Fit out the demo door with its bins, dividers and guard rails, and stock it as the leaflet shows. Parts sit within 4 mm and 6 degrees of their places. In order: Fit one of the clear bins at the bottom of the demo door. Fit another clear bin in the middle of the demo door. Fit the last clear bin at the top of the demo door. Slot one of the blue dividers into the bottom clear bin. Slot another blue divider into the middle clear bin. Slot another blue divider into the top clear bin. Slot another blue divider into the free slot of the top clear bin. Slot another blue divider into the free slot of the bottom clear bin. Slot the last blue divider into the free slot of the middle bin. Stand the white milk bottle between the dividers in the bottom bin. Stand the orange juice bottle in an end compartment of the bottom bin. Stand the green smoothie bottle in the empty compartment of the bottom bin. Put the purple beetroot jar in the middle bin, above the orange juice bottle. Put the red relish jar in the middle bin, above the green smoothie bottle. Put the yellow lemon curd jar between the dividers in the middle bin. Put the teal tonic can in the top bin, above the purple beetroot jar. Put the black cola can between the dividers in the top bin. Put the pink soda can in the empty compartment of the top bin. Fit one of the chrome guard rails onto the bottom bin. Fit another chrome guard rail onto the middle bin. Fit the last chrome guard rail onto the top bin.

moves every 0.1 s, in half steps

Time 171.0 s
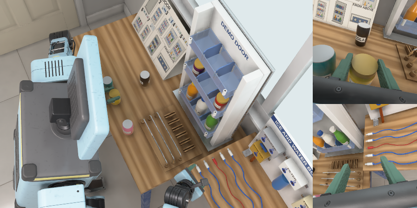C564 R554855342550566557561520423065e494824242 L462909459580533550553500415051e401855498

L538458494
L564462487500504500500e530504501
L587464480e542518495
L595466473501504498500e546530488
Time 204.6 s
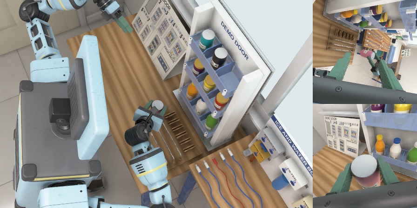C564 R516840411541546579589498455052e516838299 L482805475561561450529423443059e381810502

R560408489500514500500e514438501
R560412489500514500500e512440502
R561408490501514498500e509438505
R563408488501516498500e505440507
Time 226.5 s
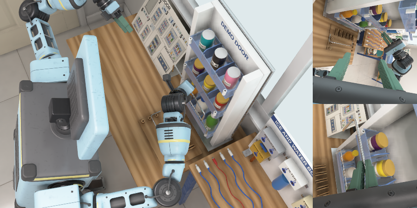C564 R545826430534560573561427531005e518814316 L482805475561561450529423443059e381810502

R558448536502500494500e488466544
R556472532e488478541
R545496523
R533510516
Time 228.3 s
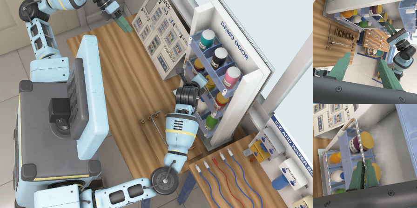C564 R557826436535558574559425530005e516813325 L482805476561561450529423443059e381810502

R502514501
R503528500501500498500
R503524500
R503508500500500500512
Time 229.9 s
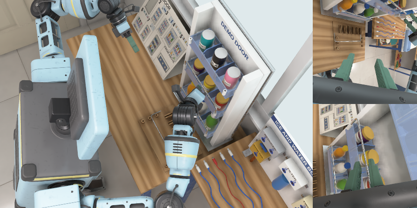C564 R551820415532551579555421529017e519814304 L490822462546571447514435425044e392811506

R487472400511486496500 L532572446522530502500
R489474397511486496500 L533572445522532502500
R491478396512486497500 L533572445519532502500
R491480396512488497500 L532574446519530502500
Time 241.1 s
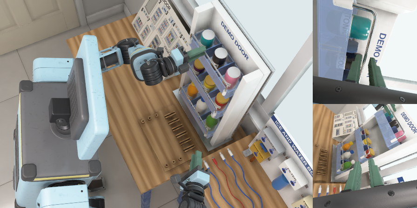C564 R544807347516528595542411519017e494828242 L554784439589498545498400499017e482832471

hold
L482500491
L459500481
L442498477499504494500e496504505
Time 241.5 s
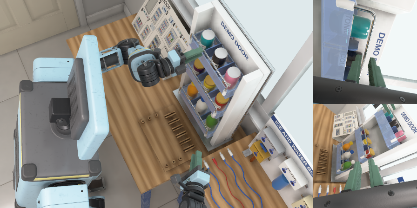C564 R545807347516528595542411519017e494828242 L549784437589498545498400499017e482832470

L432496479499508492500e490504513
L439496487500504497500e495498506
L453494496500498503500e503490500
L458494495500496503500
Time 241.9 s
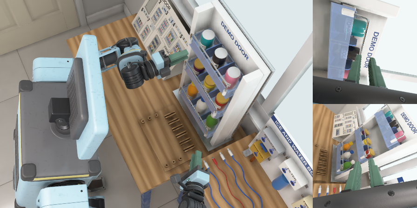C564 R544807347516528595542411519017e494828242 L537783434591495542495400500017e481832472

L459492491500496503500e525536446
L455492490e541592377
L452498493500496503500e535598349
L464500500500496503500e519560385
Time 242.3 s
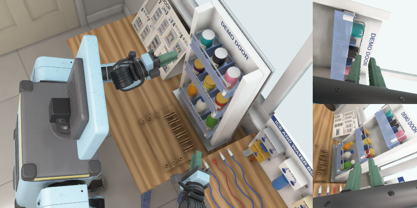C564 R545808347516528595542411519017e494828242 L527781432590497543497400499017e487846451

L482498504e504520450
hold
L500500503500498500500
hold
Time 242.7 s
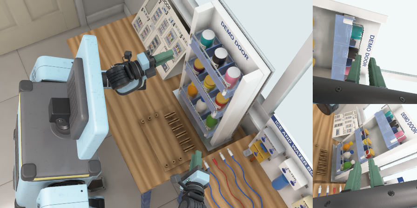C564 R544807347516528595542411519017e494828242 L524781433590498544498400499017e488849445

hold
hold
hold
hold
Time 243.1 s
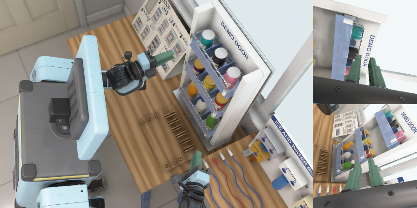C564 R544807347516528595542411519017e494828242 L524781433589498545498400499017e488849445

hold
hold
hold
hold
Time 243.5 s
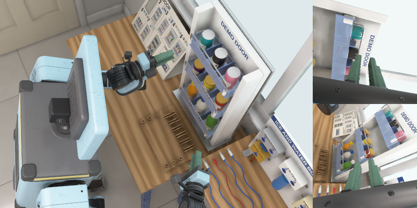C564 R544807347516528595542411519017e494828242 L524781433589498545498400499017e488849445

hold
hold
hold
hold
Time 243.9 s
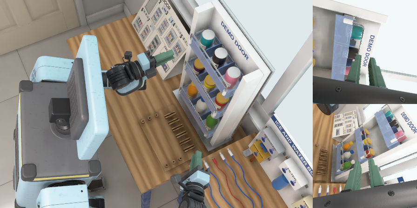C564 R544807347516528595542411519017e494828242 L524781433589498545498400499017e488849445

done
